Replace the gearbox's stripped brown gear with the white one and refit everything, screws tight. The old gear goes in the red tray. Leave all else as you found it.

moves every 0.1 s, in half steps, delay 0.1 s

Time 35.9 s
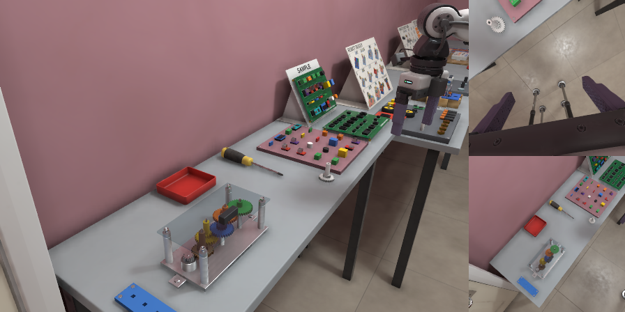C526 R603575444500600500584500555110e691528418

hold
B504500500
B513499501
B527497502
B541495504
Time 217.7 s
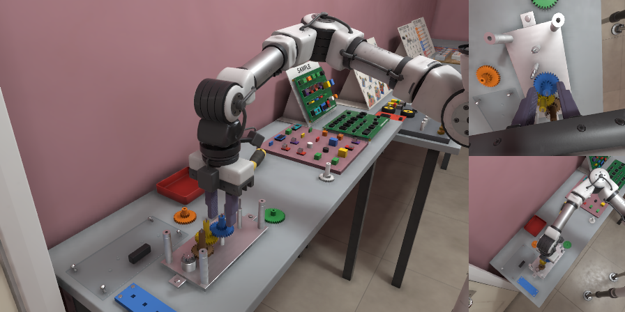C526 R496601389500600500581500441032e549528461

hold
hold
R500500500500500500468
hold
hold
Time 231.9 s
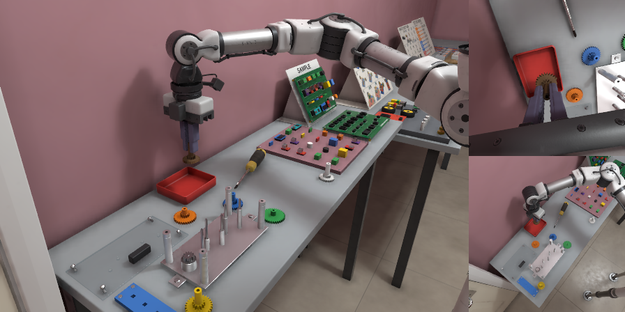C526 R476591442500600500581500441010e561530472

R501534498
hold
hold
hold
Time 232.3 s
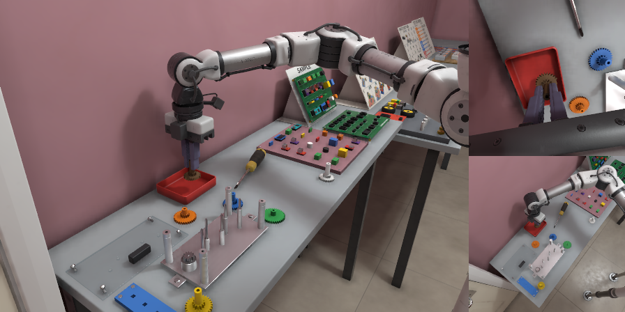C526 R476600441500600500581500441010e561534473

R500522500
R500542500
R500554498
R500544498
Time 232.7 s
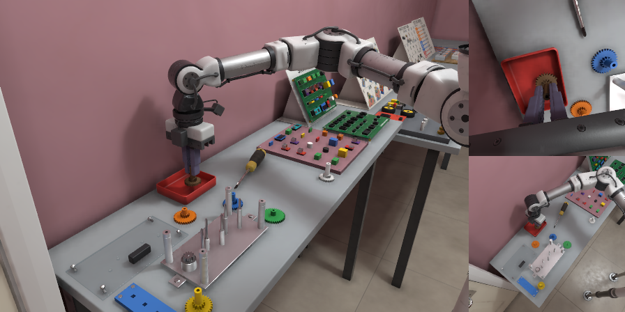C526 R476605441500600500581500441010e561536473

R500528500
hold
hold
R500506502500500500522
hold
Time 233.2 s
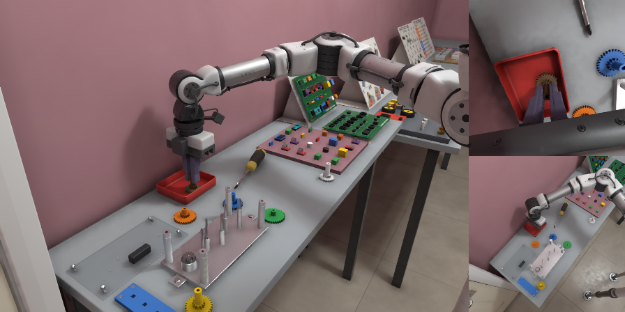C526 R476609441500600500581500441010e560539473

hold
hold
hold
hold
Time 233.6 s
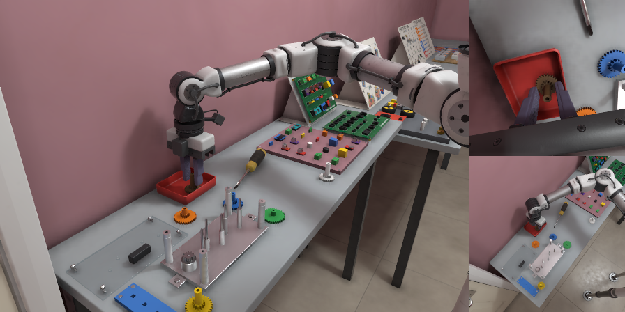C526 R476610441500600500581500441027e560539473

R500484500
R498460500
R498438500
R500428500
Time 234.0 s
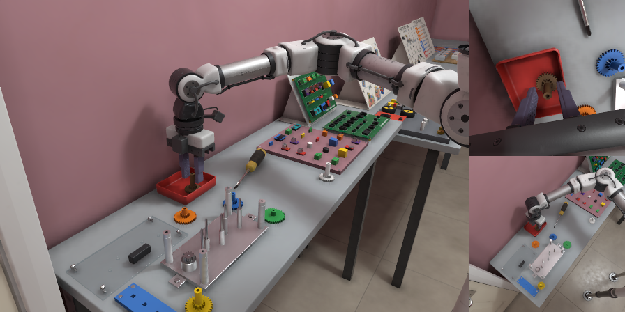C526 R476606441500600500581500441032e560538473

R517432502
R545442507
R576460514
R602480520
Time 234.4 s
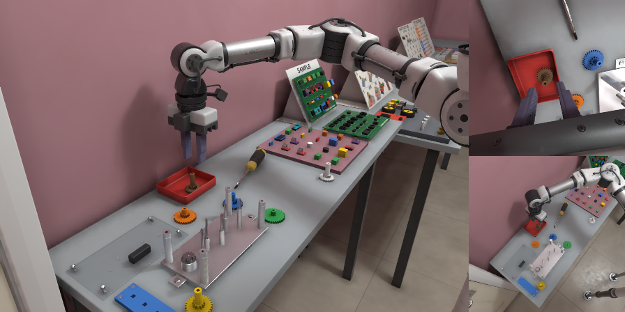C526 R477594442500600500581500441032e565530474

R616494520e604492544
R621500521
R621500521
R621500521
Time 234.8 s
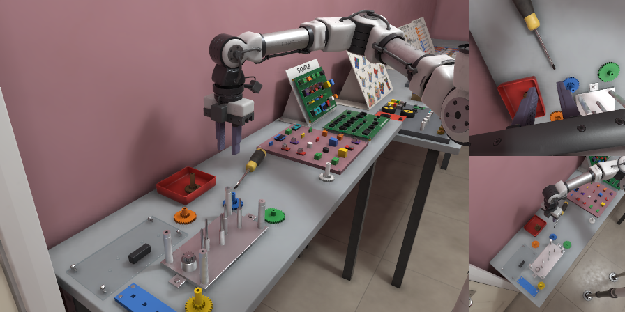C526 R498591445499600500581501441032e584528482

R623500520
R623502520
R621500521
R621500521
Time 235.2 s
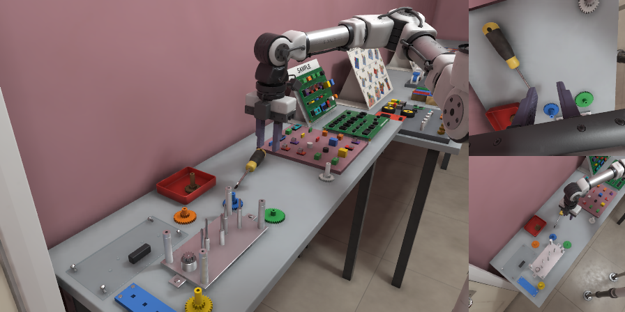C526 R525591450500600500581501441032e609526486

R621500521
R623502520
R612510517
R599526514
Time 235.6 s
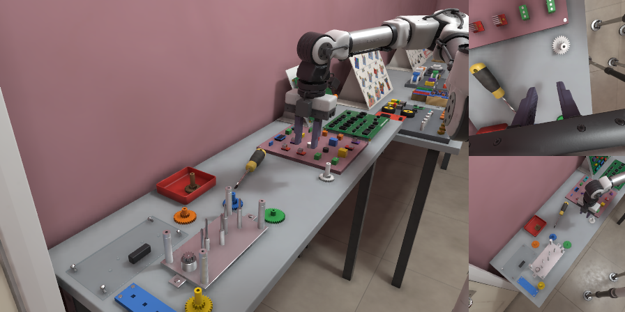C526 R549591455500600500581500441032e636527482

R569542511
R534554506
R509546502
R500524500500500500500
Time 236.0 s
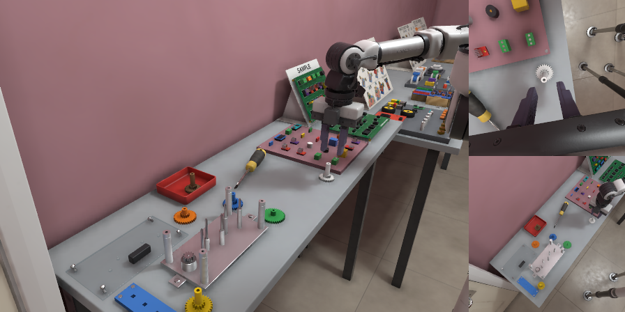C526 R563597457500600500581500441032e652532476

hold
hold
hold
hold
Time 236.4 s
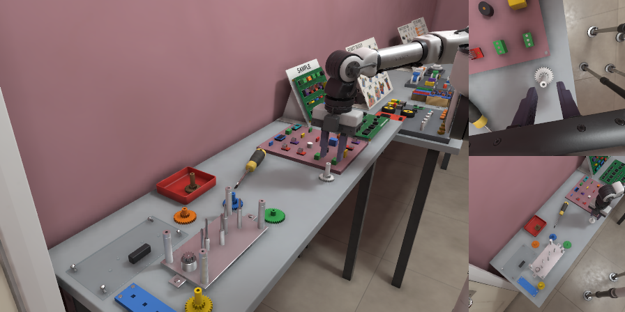C526 R564601457500600500581500441032e652533477

hold
R497518505
R496538507
R495548505
R499542502
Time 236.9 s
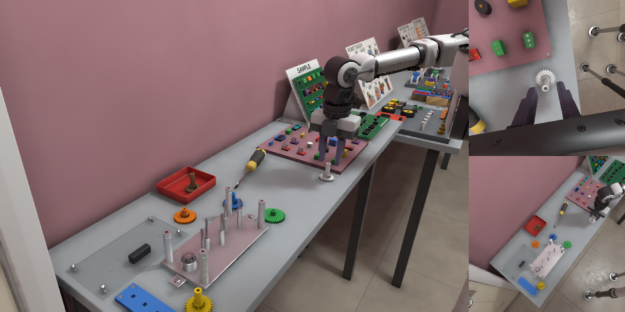C526 R563606458500600500581500441032e651535477

R500526500
hold
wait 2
R500500500500500500468
hold
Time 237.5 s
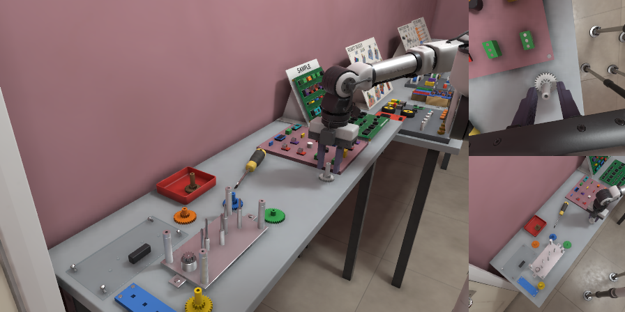C526 R563610458500600500581500441032e651538478

hold
hold
hold
hold
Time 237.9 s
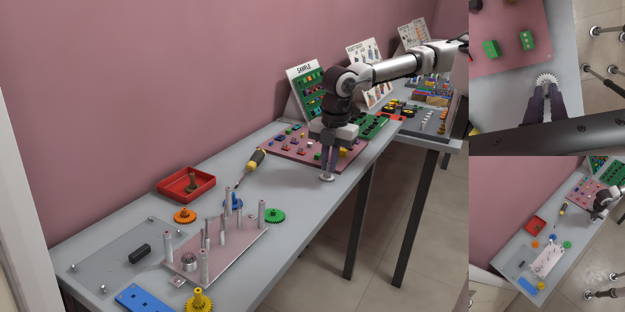C526 R563610458500600500581500441011e651538478

R500486500
R500460502
R500436502e508474492
R500424500e506472490
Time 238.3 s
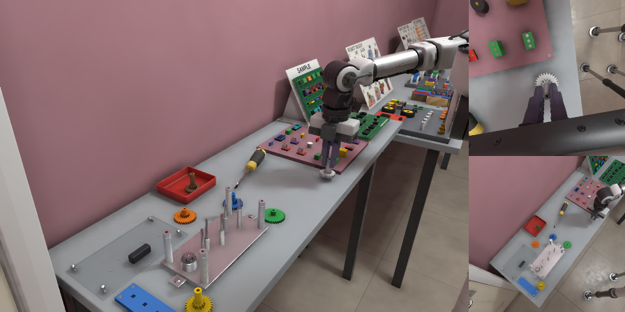C526 R563605458500600500581500441011e651536478

R500422500
R500422500
R489430488
R471442468
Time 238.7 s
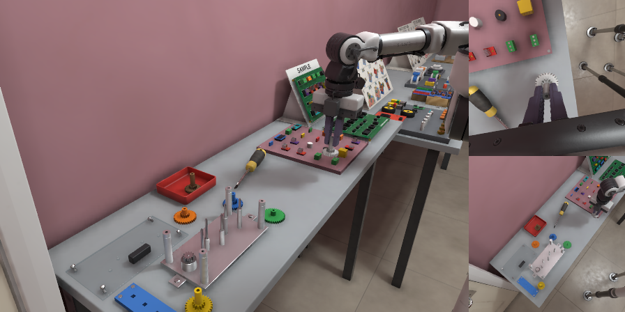C526 R563590458500600500581500441011e652530476

R447462445
R430482427
R419496417
R416500412
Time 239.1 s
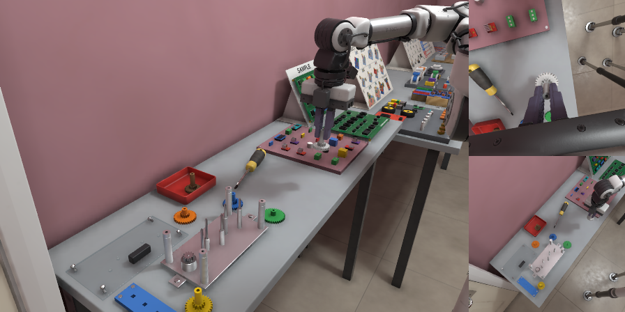C526 R554583449500600500581500441011e640522479

R416500412e356502524
R416500412e354512517
R416502414
R416502414e362488484
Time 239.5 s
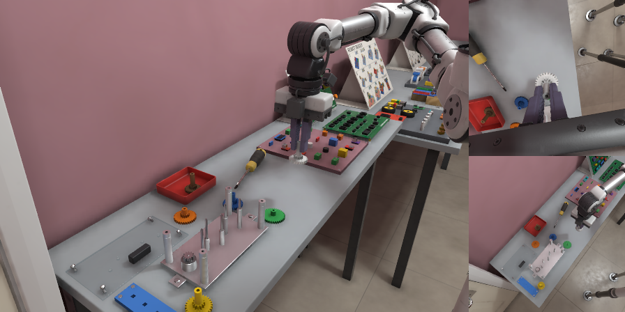C526 R535583429500600500581500441011e611520484

R418500412e359516480
R418500412e363522471
R416502412e369512457
R416500414
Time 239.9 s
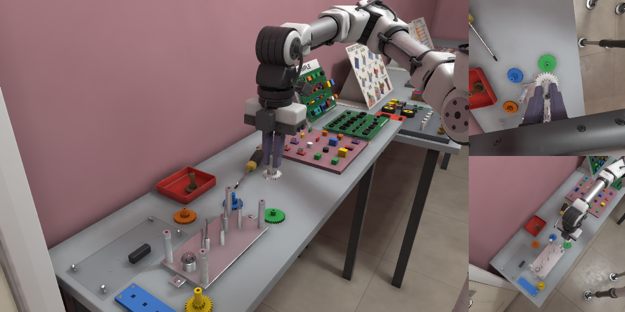C526 R521583413500600500581500441011e583522480

R416500414500500500500
R416500414
R416502412
R416500412
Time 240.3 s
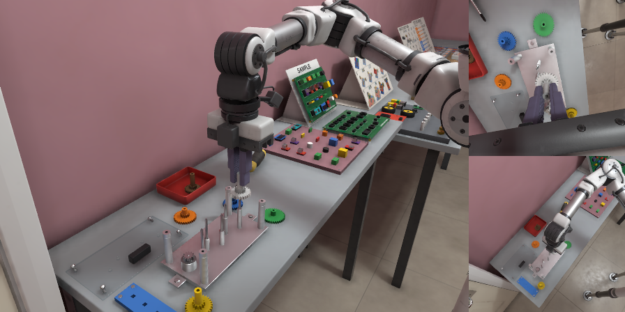C526 R504583395501600500581499441011e559521468

R426508422
R441524439500500502500
R462538462
R482540484
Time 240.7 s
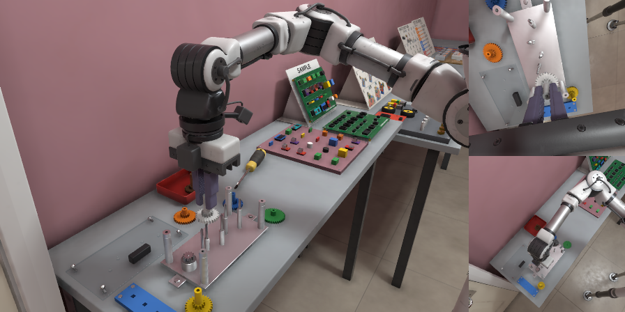C526 R489586378501600500581500441011e543522453

R495530497
hold
hold
hold
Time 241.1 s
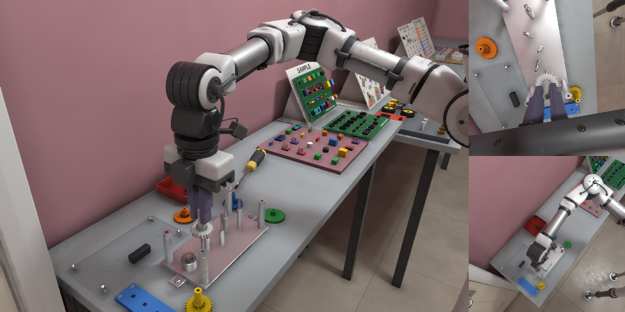C526 R487591377500600500581500441011e541525451

R500520500500500500507
R500540500
R500552500
R500548500
R500536498
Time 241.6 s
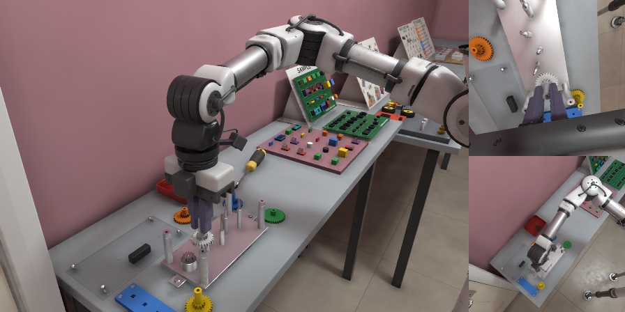C526 R487597377500600500581500441011e540528451

R500522498
R500512500
R502510500
R502508500
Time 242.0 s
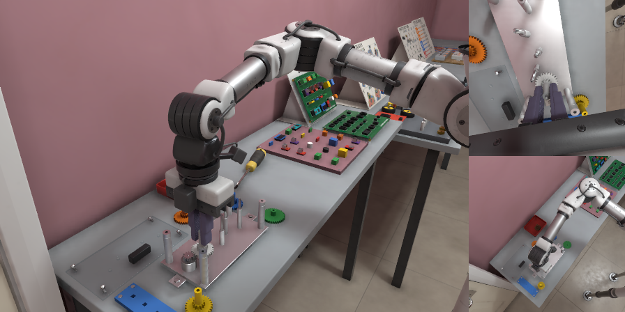C526 R487603377500600500581501441011e539531451

hold
hold
R500506500500500498521
hold
hold
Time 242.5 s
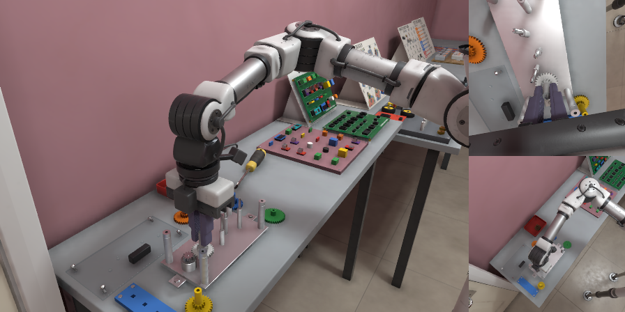C526 R487603377500600500581500441011e539531451

hold
hold
hold
R500492500
R500478500
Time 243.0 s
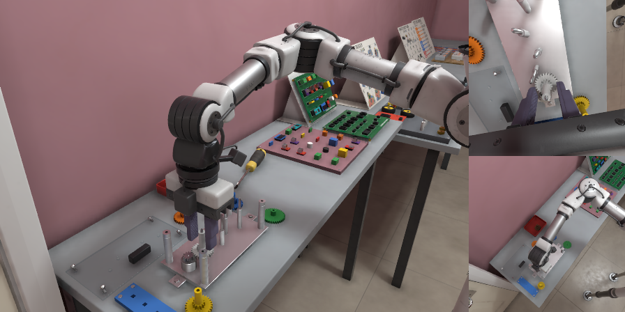C526 R487604377500600500581500441032e539531451

R500464500
R500456500
R498454486
R500456459
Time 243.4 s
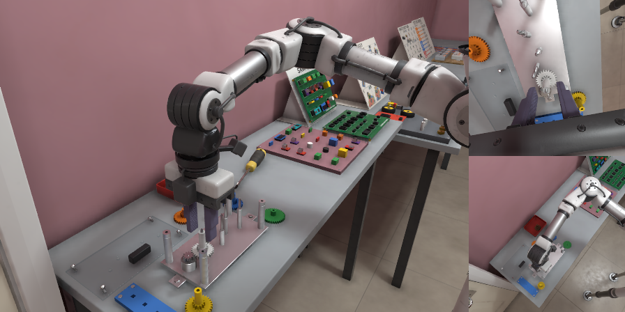C526 R487599377500600500581500441032e540528451

R500466426
R500482401
R499508399
R500538418
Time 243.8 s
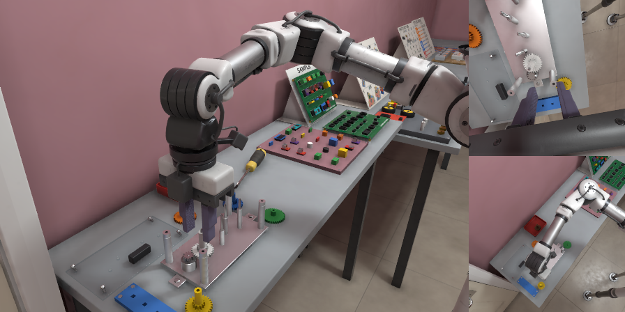C526 R487591365500600500581500441032e535525442

R501556448
R500558475
R500544494
R500522500
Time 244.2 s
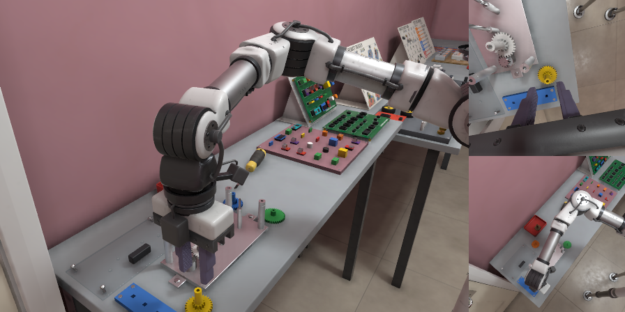C526 R488600352500600500581500441032e529530433

hold
hold
R502518501
R502536501
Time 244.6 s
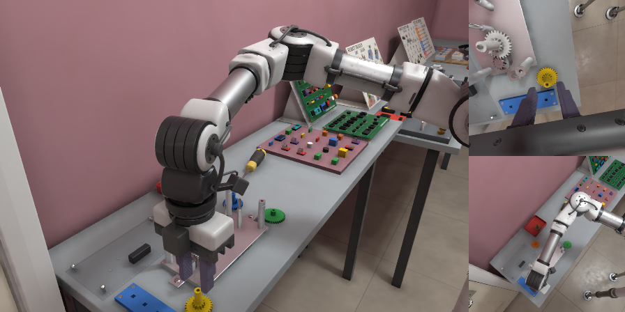C526 R488603352500600500581500441032e528531433

R502548501
R501542498
R502526500
hold
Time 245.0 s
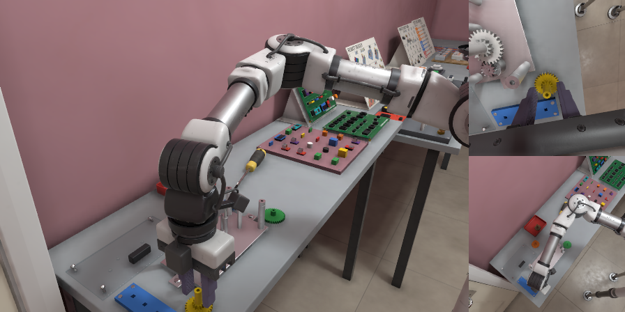C526 R488611352500600500581500441032e528535433

R500500500
hold
hold
R500500500500500500468
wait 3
